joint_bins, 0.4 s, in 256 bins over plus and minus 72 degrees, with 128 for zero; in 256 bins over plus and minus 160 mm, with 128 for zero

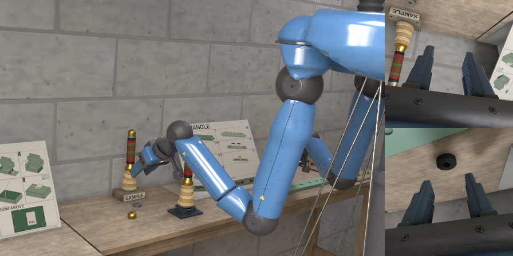R joints 38 13 94 14 -74 -23, 546 -516 54, 57 -15 -81, 26 96 0, 46. L joints 15 4 128 11 -86 -12, 553 300 189, 72 0 -69, 0 100 0, 43. Torso joints 617. Base. Camera -514 1198 622, 68 -71 -20, -71 -70 8

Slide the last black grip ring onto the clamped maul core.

127 130 117 128 137 127 124 128 128 128 128 128 128 116 128 128 128 128
